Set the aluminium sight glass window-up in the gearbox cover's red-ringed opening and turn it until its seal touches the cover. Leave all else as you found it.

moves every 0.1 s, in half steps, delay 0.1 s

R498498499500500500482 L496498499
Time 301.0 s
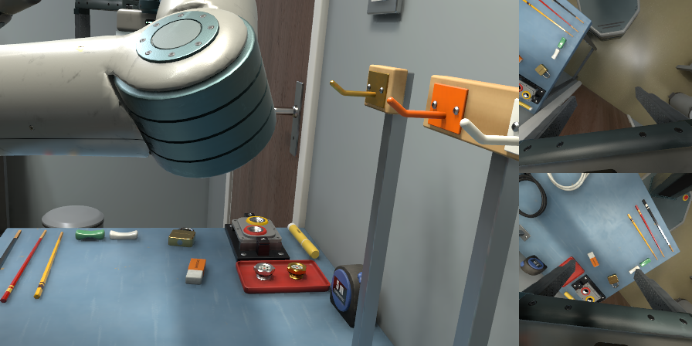C515 R471537415500600500416500555128e490508342 L429523497500600500416500555128e355492520

R513502499500506500500
R535510499500518500469
R568522499500532500500
R599536501500544500482
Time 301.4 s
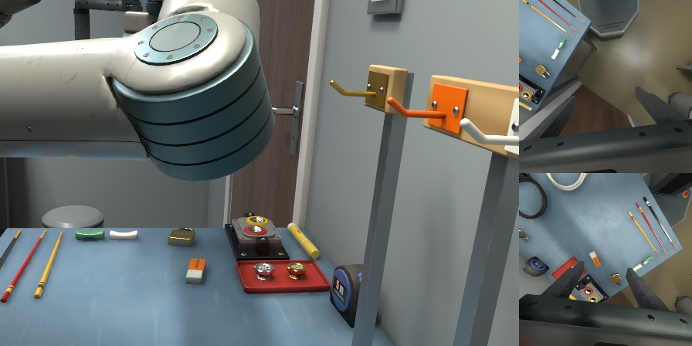C515 R474538415500600500419500559092e489508342 L429523497500600500416500555128e355492520

R617552501501552498500
R624568501501556498482
R618584500501558498500
R608598499501558498500
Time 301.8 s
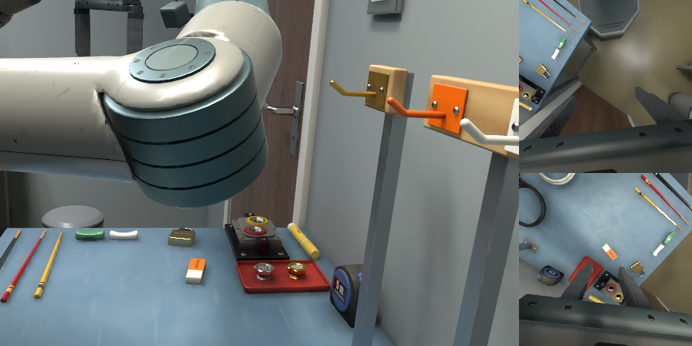C515 R492546416499600500439499579056e489512339 L429523497500600500416500555128e355492520

R585602499499554496500
R560594499499548496500
R535570499501534496500
R517540498
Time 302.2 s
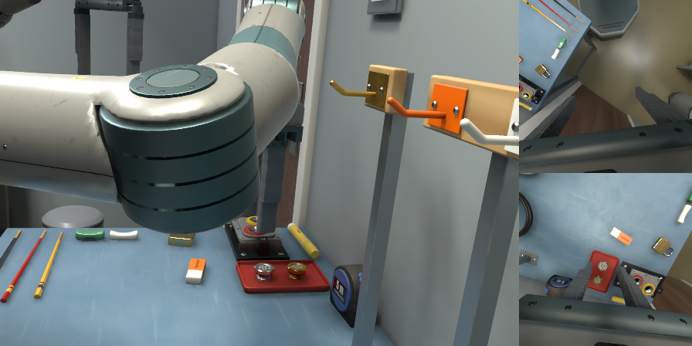C515 R506562415499600499464500593056e488516336 L429523497500600500416500555128e355492520

hold
R500504500501504498500
hold
hold
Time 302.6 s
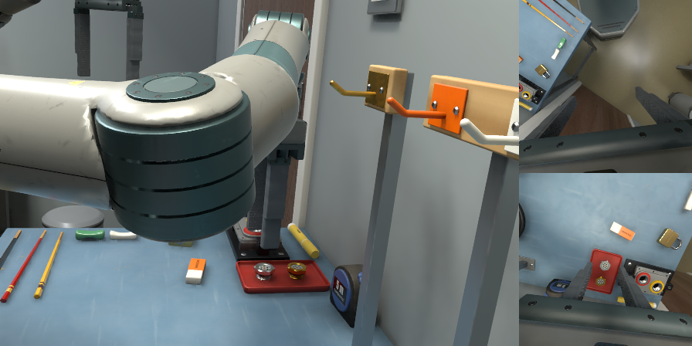C515 R507566415500600500469500595056e488518335 L429523497500600500416500555128e355492520

R498500499500502500495
R502510501500508500500
R506524502500518500494
R508538502500530500500
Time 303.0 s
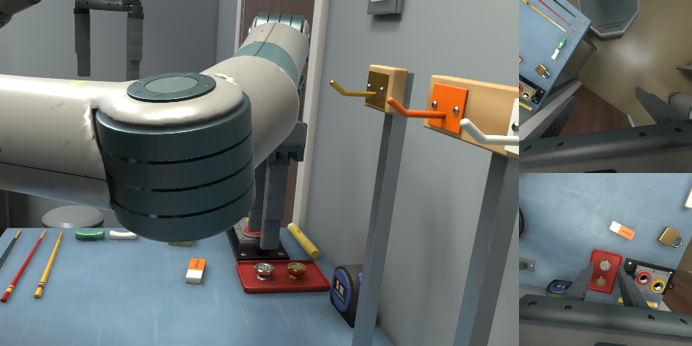C515 R507567415500600500472500596045e488518335 L429523497500600500416500555128e355492520

R506546502500538500495
R504546501500538500500
R502542501500534500500
R500532500
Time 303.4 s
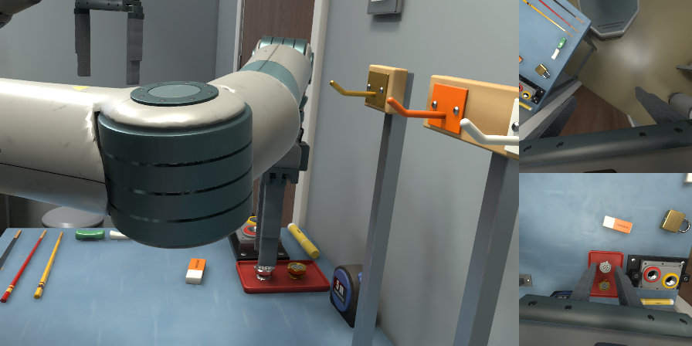C515 R509574416500600500491500600040e488519335 L429523497500600500416500555128e355492520

R498524499501512498500
hold
hold
hold
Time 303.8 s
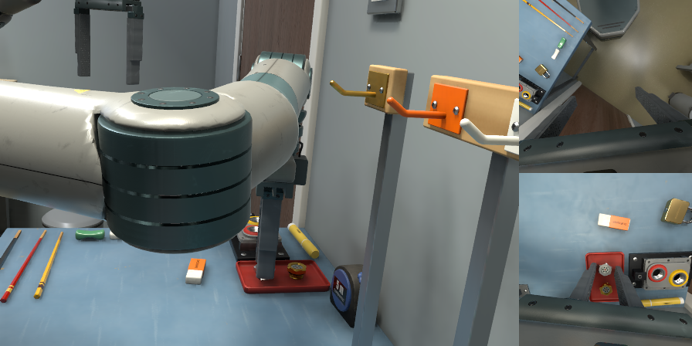C515 R509578416500600500498500600040e487520334 L429523497500600500416500555128e355492520

R498498499500500500460
hold
hold
hold
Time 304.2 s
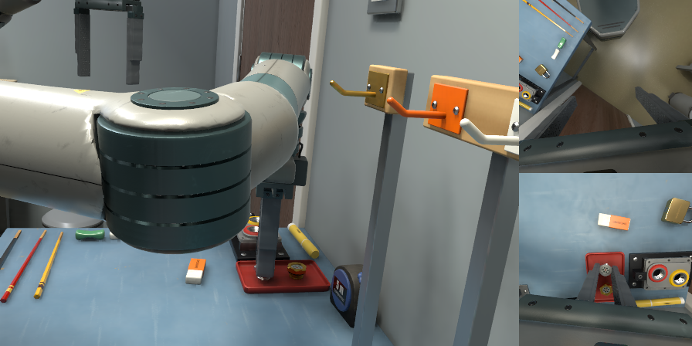C515 R509578416500600500498500600026e487520334 L429523497500600500416500555128e355492520

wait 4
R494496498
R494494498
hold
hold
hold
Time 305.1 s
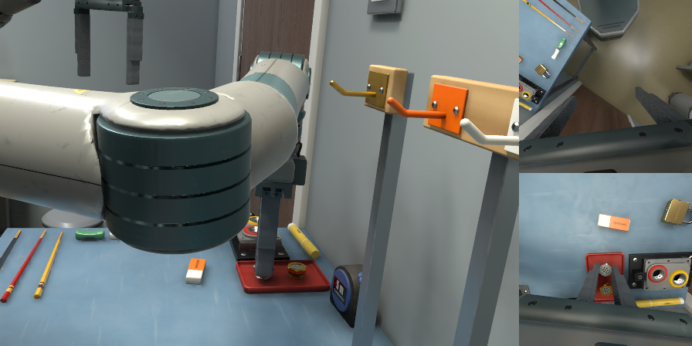C515 R509578416500600500498500600026e487520334 L429523497500600500416500555128e355492520

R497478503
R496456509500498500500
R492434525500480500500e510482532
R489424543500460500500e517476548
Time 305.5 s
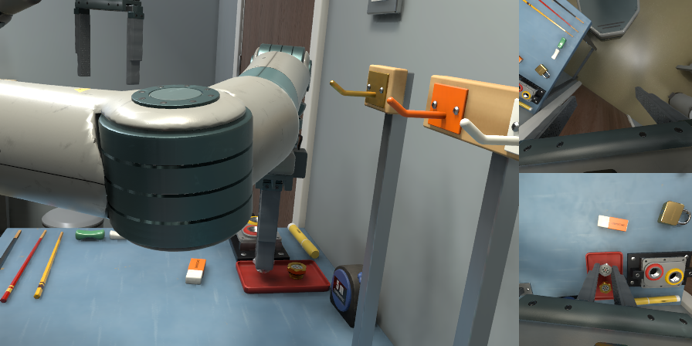C515 R509574417500600500497500600026e488519335 L429523497500600500416500555128e355492520

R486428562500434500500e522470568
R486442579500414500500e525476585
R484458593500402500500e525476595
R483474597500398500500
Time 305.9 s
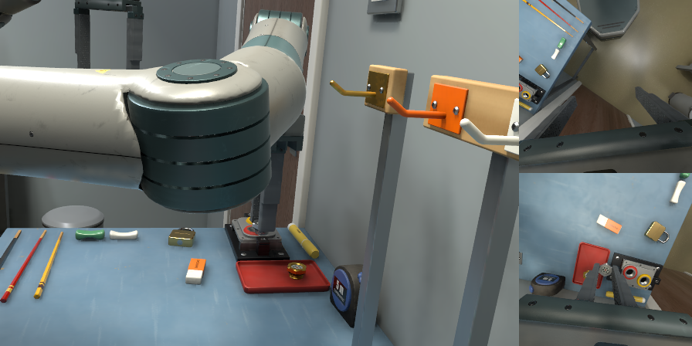C515 R507564427500600500462500593026e491515343 L429523497500600500416500555128e355492520

R484488587501408498500
R486498569501424498500
R491502543502450499500
hold
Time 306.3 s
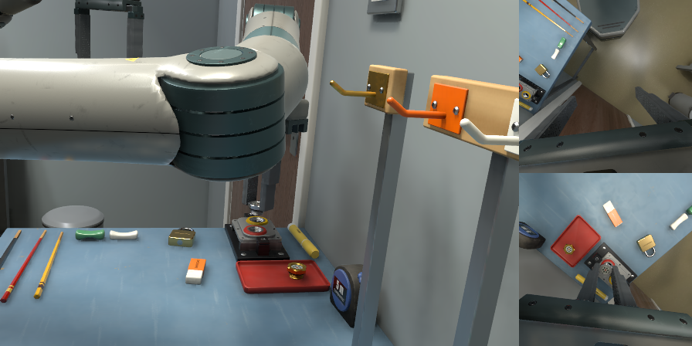C515 R505562440500600499423500564026e494513357 L429523497500600500416500555128e355492520

hold
hold
hold
hold
R498508499
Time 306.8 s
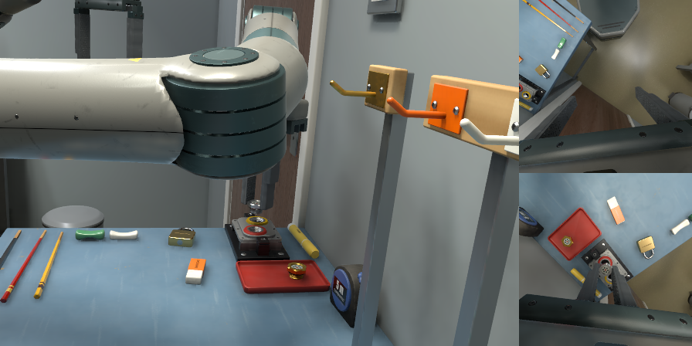C515 R505563442500600500418500558026e494513359 L429523497500600500416500555128e355492520

R499520498
R499528498
R498530499
R496528499
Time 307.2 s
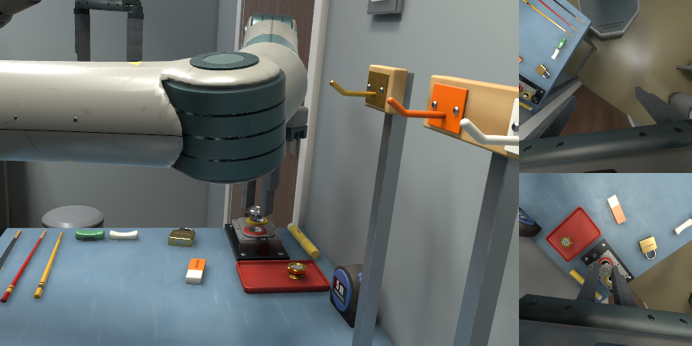C515 R505566442500600500418500558026e494514359 L429523497500600500416500555128e355492520

R496524499
R498518499
R498512499
R498506499
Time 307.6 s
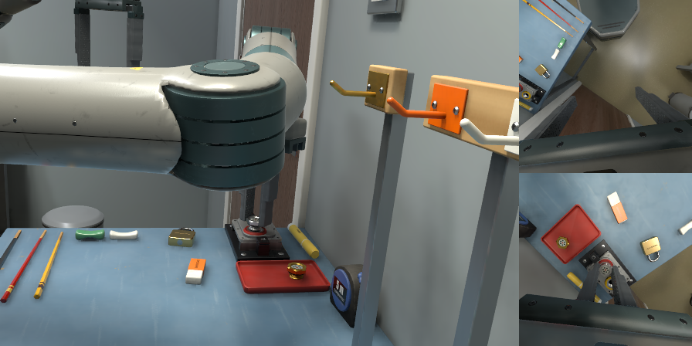C515 R505570442500600500418500558026e494516358 L429523497500600500416500555128e355492520

hold
hold
hold
R496502499500526500500
R496502499500556500500
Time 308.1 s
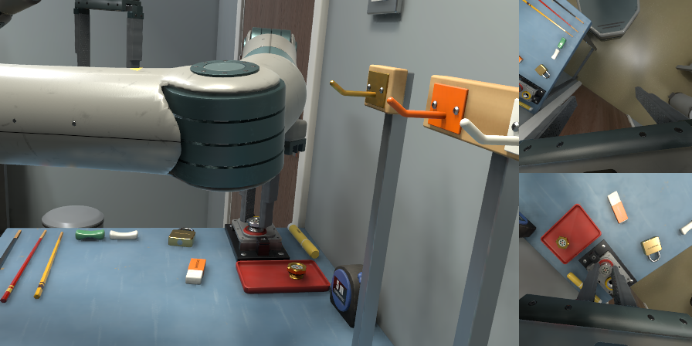C515 R505570442500600500419500558026e494516358 L429523497500600500416500555128e355492520

R496502499500592500500
R496502499500618500500e500496506
R496502499500636500500
R496502499499642502500
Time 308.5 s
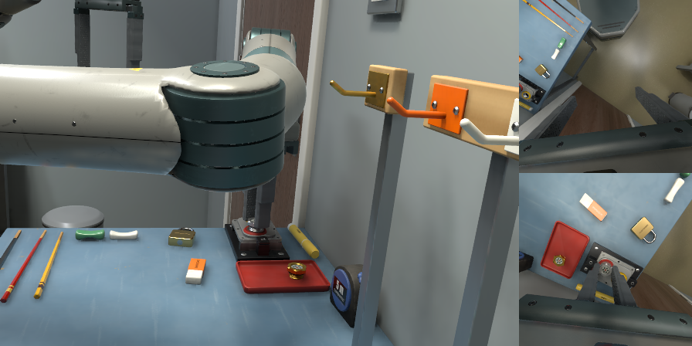C515 R505570442500600500456500590026e494516358 L429523497500600500416500555128e355492520

R496502499499646502500
R496502499499646502500
R496500499500648500500e501500504
R496500499500648500500
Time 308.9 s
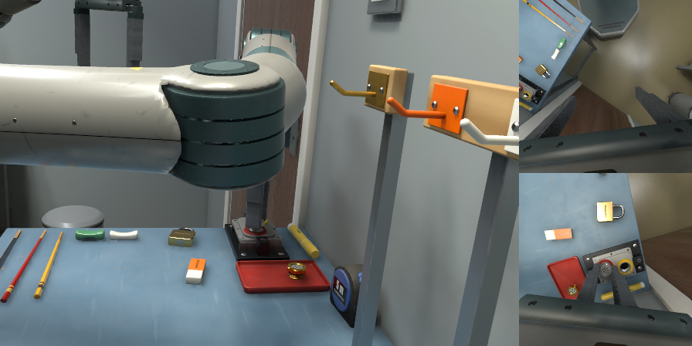C515 R505571442500600500533500594026e494516358 L429523497500600500416500555128e355492520

R496500499500646500500
R496500499500646500500e500496500
R496500499500646500500
R496500499500648500500
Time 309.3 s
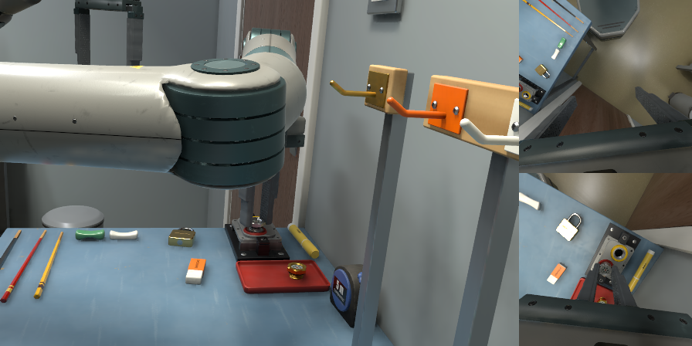C515 R505571442500600500591500542026e494515358 L429523497500600500416500555128e355492520

R496500499500648500500
R496500499500648500500
R496500499500646500500e499496502
R496500499500646500500
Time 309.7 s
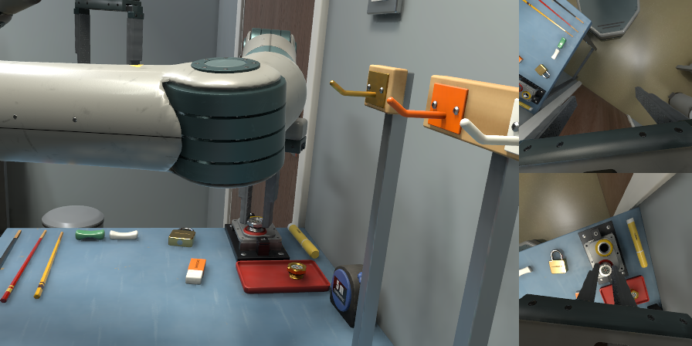C515 R505571442500600500593500463026e494515358 L429523497500600500416500555128e355492520

R496500499500646500500
R496500499500646500500
R496500499500646500500
R496500499500646500500e500496500
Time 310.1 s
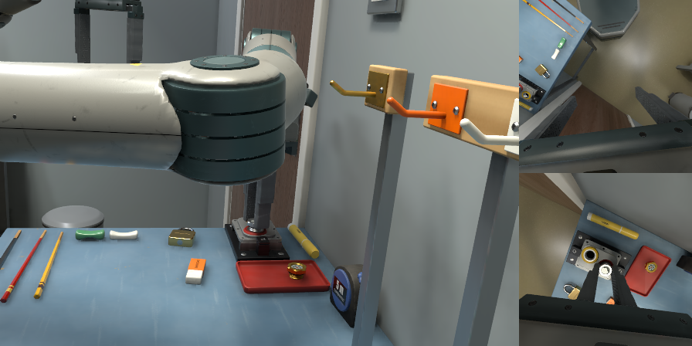C515 R505571442500600500538500408026e494515358 L429523497500600500416500555128e355492520

R496500499500648500500
R496500499500648500500
R496500499500646500500
R496498499500642500500
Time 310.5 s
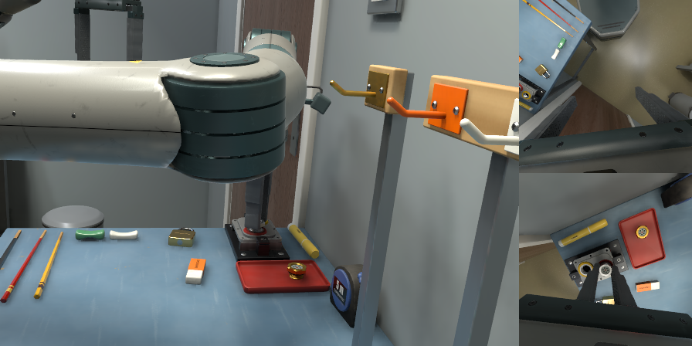C515 R505571442500600500460500409026e494514358 L429523497500600500416500555128e355492520

R496498499500628500500
R496498499500606500500
R496498499500570500500e500498500
R496498499500538500500
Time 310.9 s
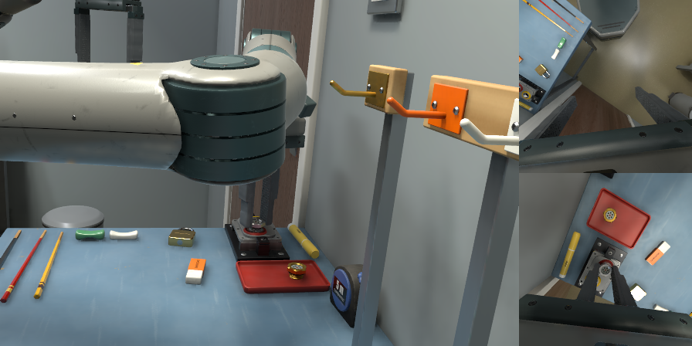C515 R505571442500600500411500454026e494514358 L429523497500600500416500555128e355492520

hold
hold
hold
hold
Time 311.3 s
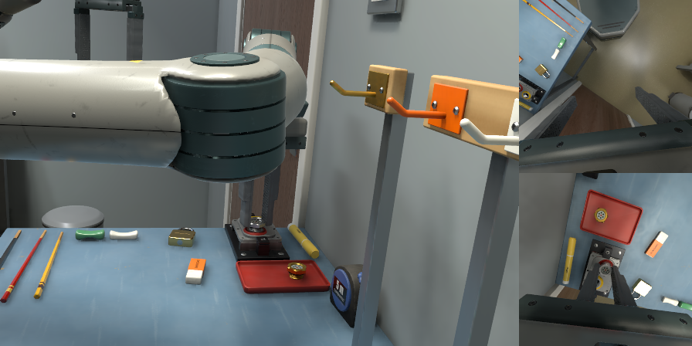C515 R505571442500600500407500464026e494514358 L429523497500600500416500555128e355492520

R496498499500500500514
hold
hold
hold
R498498499500494500500
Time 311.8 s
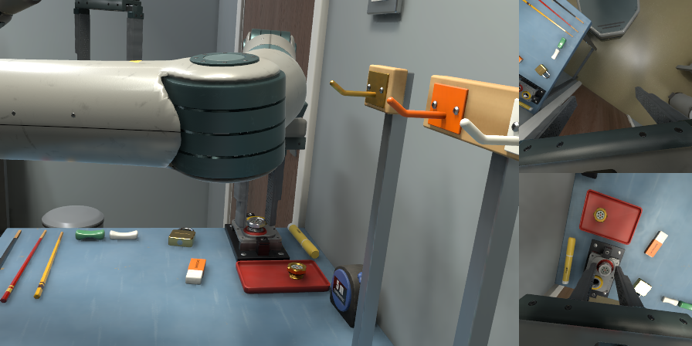C515 R505571442500600500406500465040e494514358 L429523497500600500416500555128e355492520

R498498499500474500500
R498498499500446500500
R498496499500410500500
R498496499500384500500
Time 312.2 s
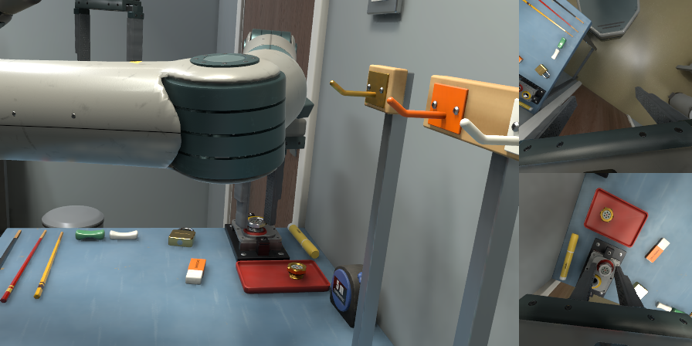C515 R505571442500600500414500449040e494514358 L429523497500600500416500555128e355492520

R498496499500368500500e500496506
R498496501500360500500
R496496501502358501500
R496498499502356501500
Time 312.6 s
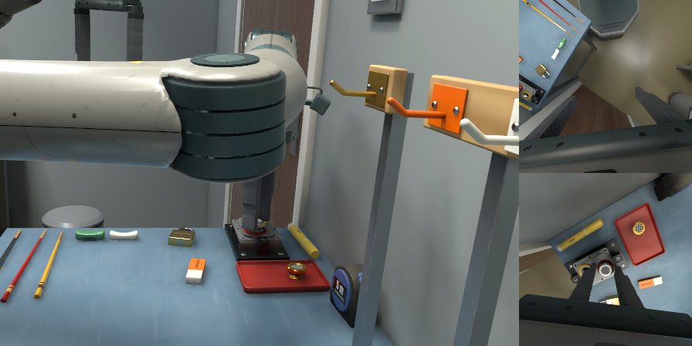C515 R505571442500600500469500405040e494514358 L429523497500600500416500555128e355492520

R496498499502356501500
R498498499501356498500
R498498499501356498500e501502504
R498496499501356498500
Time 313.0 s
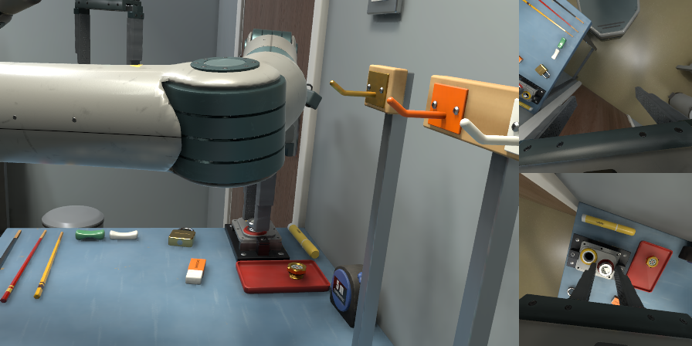C515 R505571442500600500546500411040e494515358 L429523497500600500416500555128e355492520

R498496499500356500500
R498496499500356500500
R498498499500358500500e500496506
R496498499500358500500
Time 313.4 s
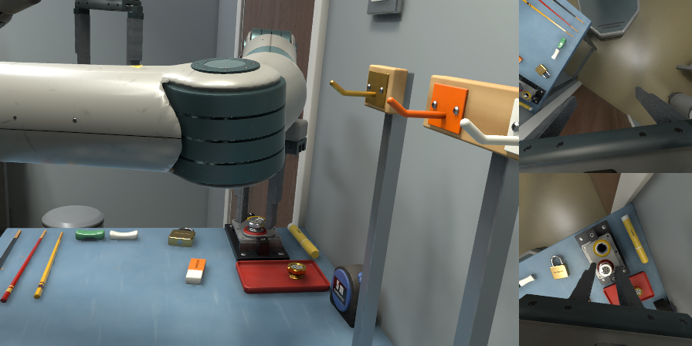C515 R505571442500600500596500471040e494515358 L429523497500600500416500555128e355492520

R496496499500356500500
R496496499500356500500
R498496499500356500500
R498498499500356500500
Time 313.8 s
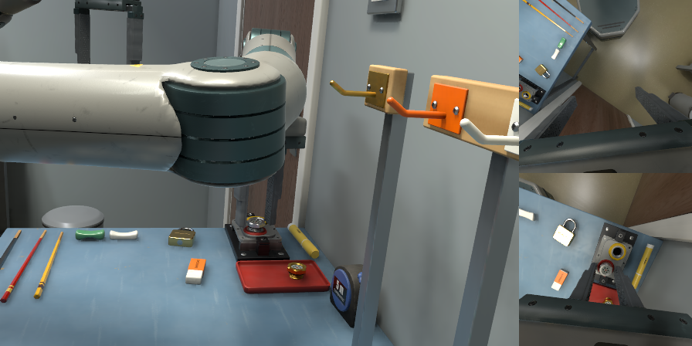C515 R505571442500600500588500547040e494515358 L429523497500600500416500555128e355492520

R498498499500356500500e500498506
R498498499500356500500
R498496499500356500500
R496496499500358500500
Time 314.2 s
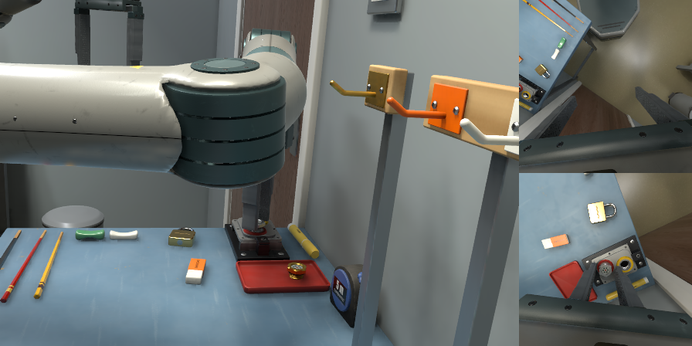C515 R505571442500600500528500596040e494515358 L429523497500600500416500555128e355492520

R496496499500358500500
R498498499500360500500
R498498499500374500500e501502504
R498498499500394500500
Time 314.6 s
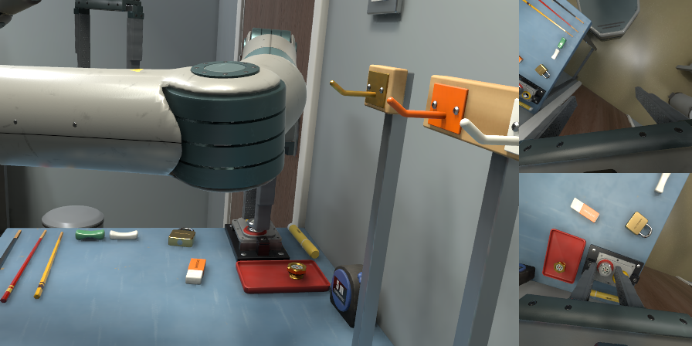C515 R505571442500600500452500588040e494516358 L429523497500600500416500555128e355492520

R496496499500430500500
hold
hold
R498498499501496498460
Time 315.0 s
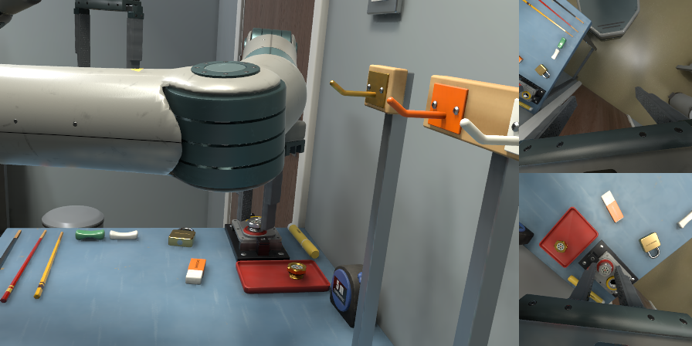C515 R505571442500600500423500564040e494516358 L429523497500600500416500555128e355492520

hold
hold
R498498499500500500500
R498498499500504500500
R498498499500526500500
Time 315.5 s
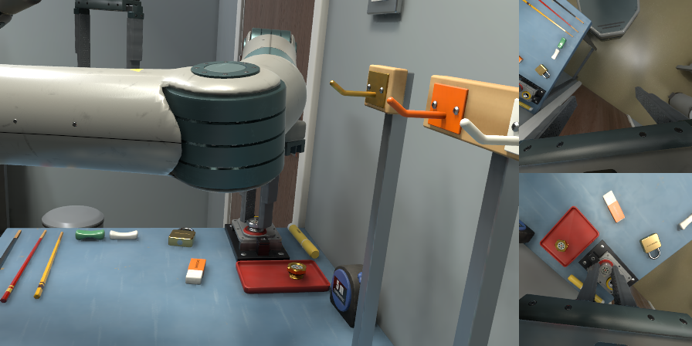C515 R505571442500600500422500563026e494516358 L429523497500600500416500555128e355492520

R498498499500554500500
R498498499500590500500
R498498499500616500500e500494506
R498498499500632500500
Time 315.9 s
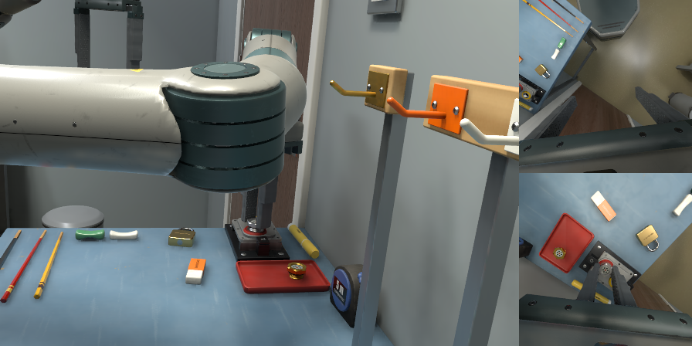C515 R505571442500600500440500580026e494516358 L429523497500600500416500555128e355492520

R498498499500640500500
R498498499500642500500
R498498499500644500500
R498498499500644500500e500494506
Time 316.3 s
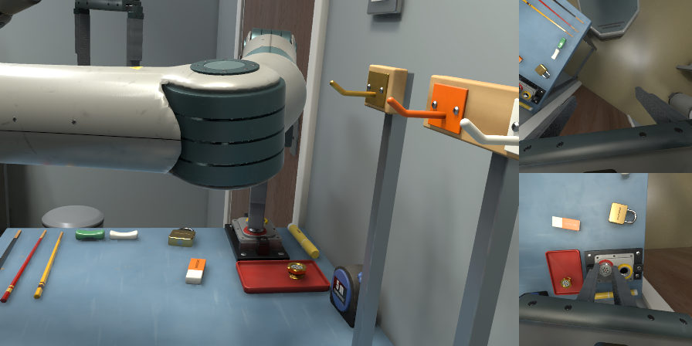C515 R505571442500600500510500600026e494515358 L429523497500600500416500555128e355492520

R496498499500644500500
R496498499500644500500
R496498499500644500500
R496498499500644500500
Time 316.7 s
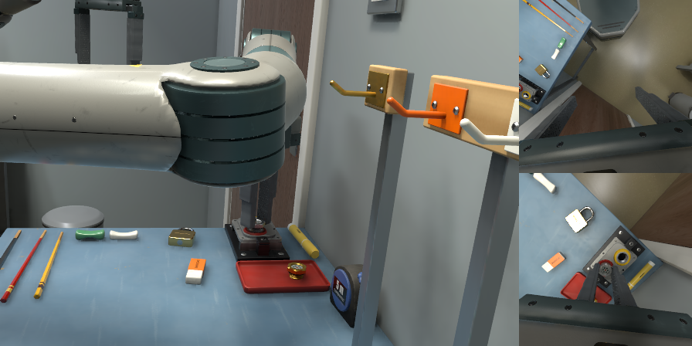C515 R505571442500600500578500563026e494515358 L429523497500600500416500555128e355492520

R496498499500644500500
R496498499500644500500e500494506
R496498499500644500500
R496498499500644500500
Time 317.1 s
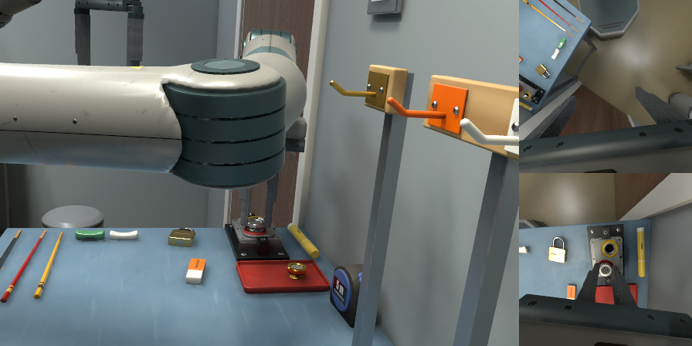C515 R505571442500600500600500499026e494515358 L429523497500600500416500555128e355492520

R496498499499644502500
R496498499499644502500
R496498499500644500500
R496498499500644500500e500496500
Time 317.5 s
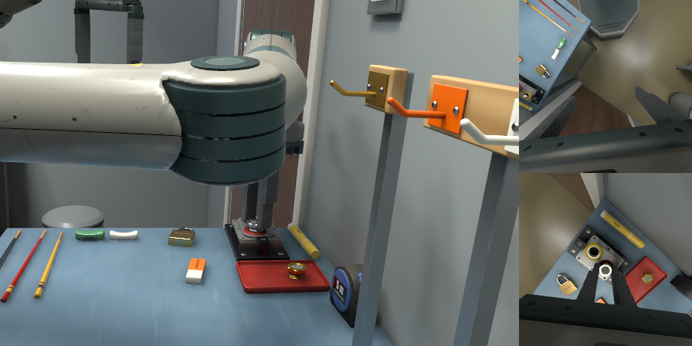C515 R505571442500600500561500421026e494515358 L429523497500600500416500555128e355492520

R496498499500642500500
R496498499500642500500
R496498499500644500500
R496498499500644500500
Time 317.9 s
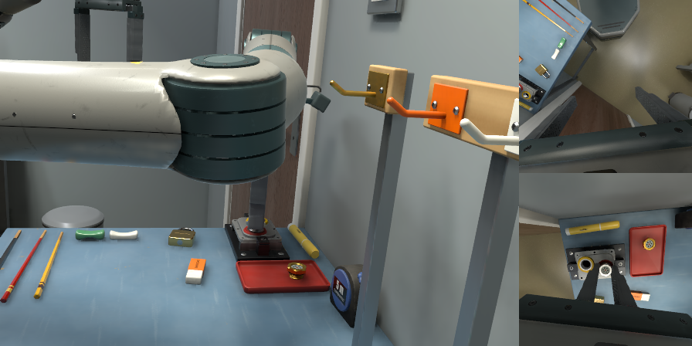C515 R505571442500600500487500401026e494514358 L429523497500600500416500555128e355492520

R496498499500642500500
R496498499500626500500e500496506
R496498499500604500500
R496498499500570500500
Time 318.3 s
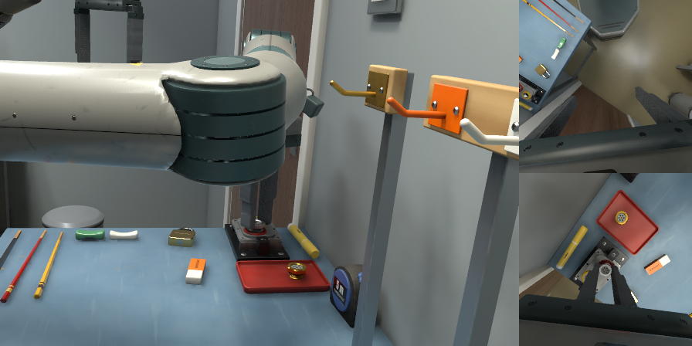C515 R505571442500600500422500438026e494514358 L429523497500600500416500555128e355492520

R496498499500538500514
hold
hold
R498496499
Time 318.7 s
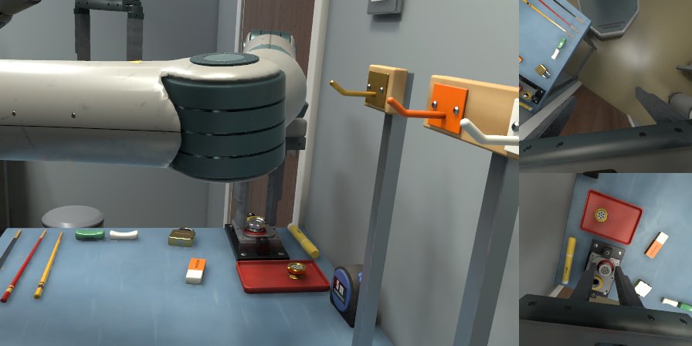C515 R505571442500600500407500464040e494514358 L429523497500600500416500555128e355492520

hold
hold
R498496501500474500500
R496496501500444500500
R496498499500408500500
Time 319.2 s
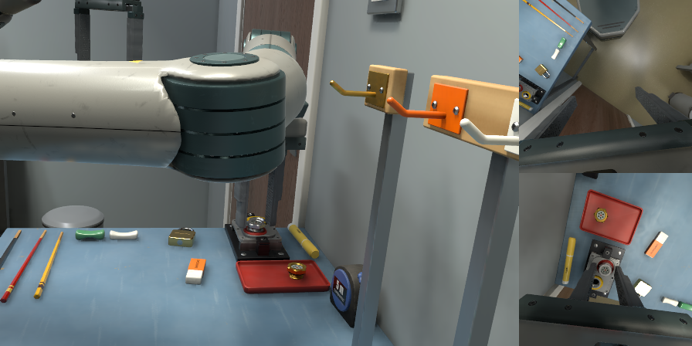C515 R505571442500600500407500462040e494514358 L429523497500600500416500555128e355492520

R498498499500382500500
R498498499500368500500e500498500
R498498499500360500500
R498496499500358500500
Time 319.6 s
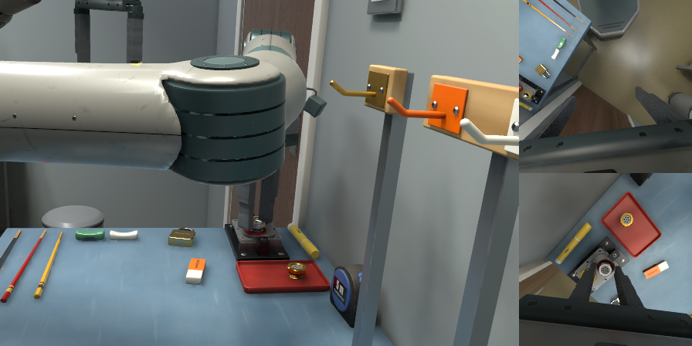C515 R505571442500600500443500418040e494514358 L429523497500600500416500555128e355492520

R496498499500356500500
R498498499502356501500
R498498499502356501500
R498496499502356501500e500502500
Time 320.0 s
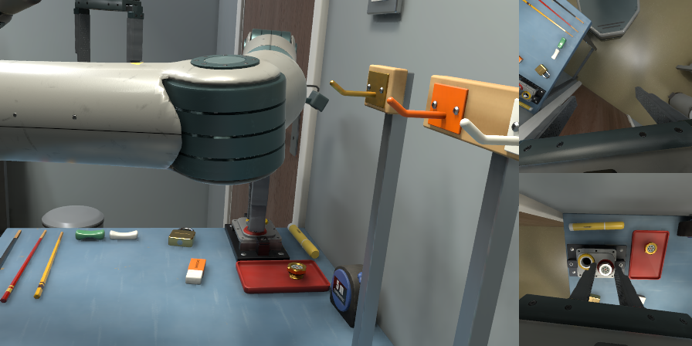C515 R505571442500600500518500402040e494515358 L429523497500600500416500555128e355492520

R496496499500356500500
R496498499501356498500
R498498499501356498500
R498498499500358500500e500496506
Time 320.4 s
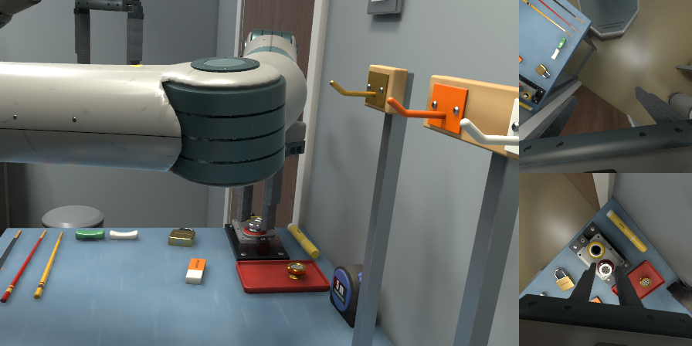C515 R505571442500600500583500444040e494515358 L429523497500600500416500555128e355492520

R498498499500358500500
R498496499500356500500
R498496499500356500500
R496496499500356500500
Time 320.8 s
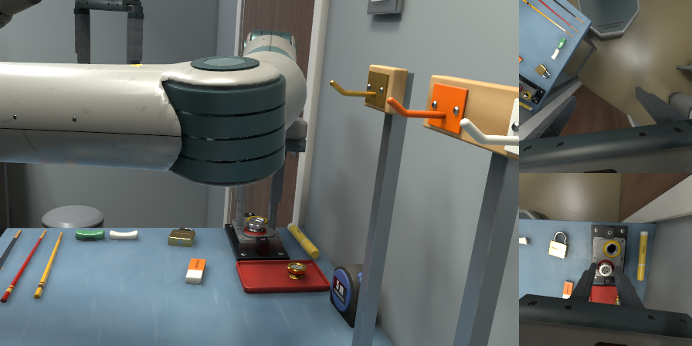C515 R505571442500600500598500519040e494515358 L429523497500600500416500555128e355492520

R496498499500356500500
R496498499500356500500e501502504
R498498499500356500500
R498496499500358500500
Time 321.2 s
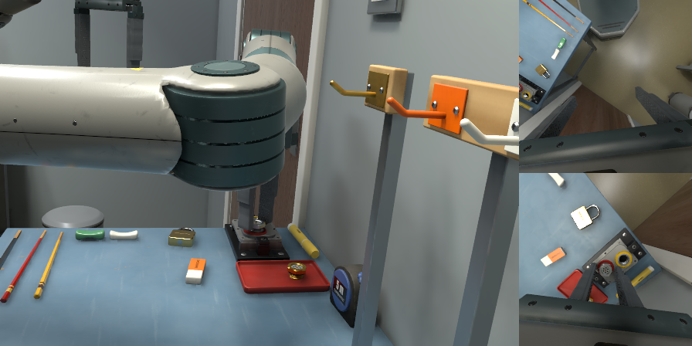C515 R505571442500600500555500584040e494516358 L429523497500600500416500555128e355492520

R498496499500358500500
R498498499500356500500e500496506
R498498499500358500500
R496498499500374500500
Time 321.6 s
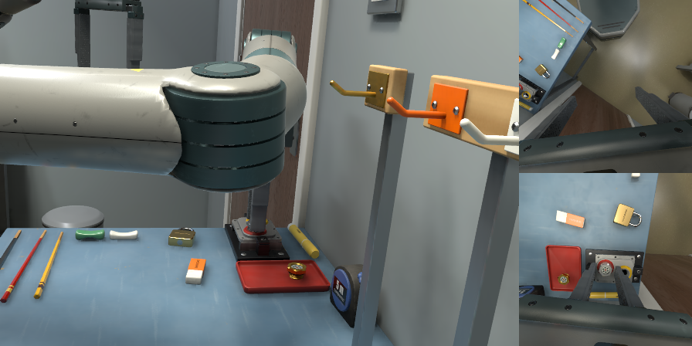C515 R505571442500600500479500598040e494516358 L429523497500600500416500555128e355492520

R496496499500396500500
R496498499500432500500
R498498499500462500500
hold
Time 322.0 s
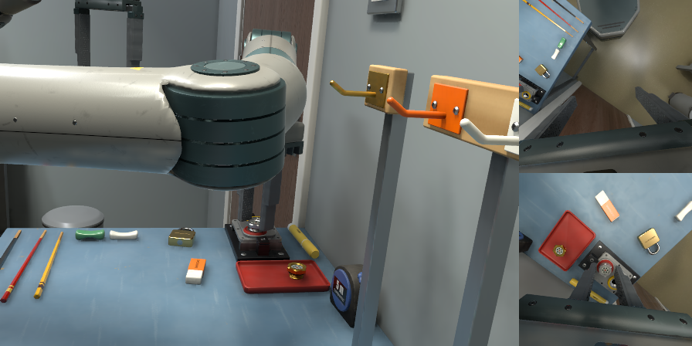C515 R505571442500600500429500571040e494516358 L429523497500600500416500555128e355492520

R498496499501496498460
hold
hold
R498496499500500500500
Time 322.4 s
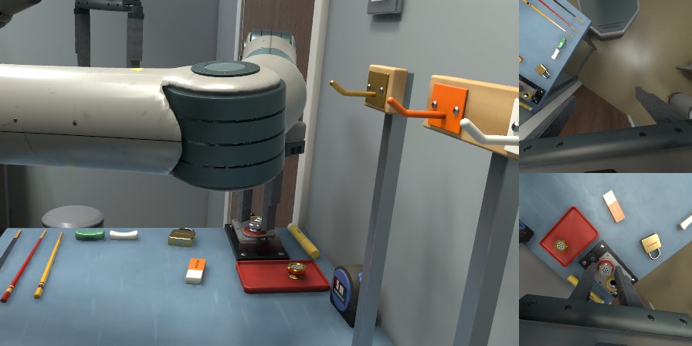C515 R505571442500600500422500563040e494516358 L429523497500600500416500555128e355492520

hold
hold
R498498499500504500500
R498498499500526500500
